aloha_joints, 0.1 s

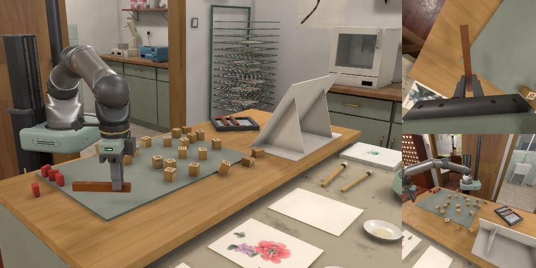R joints 49 64 2 36 -2 80 -58, 520 -537 92, 0 0 -100, -19 98 0, 14. Torso joints 511. Base. Camera 882 -1260 468, -20 93 -30, 98 22 1
[0.853, 1.121, 0.043, 0.630, -0.041, 1.388, -1.018, 0.13, 0.511, 0.000, 0.000, 0.000]

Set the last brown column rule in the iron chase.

[0.853, 1.117, 0.043, 0.631, -0.041, 1.391, -1.018, 0.00, 0.511, 0.000, 0.000, 0.000]
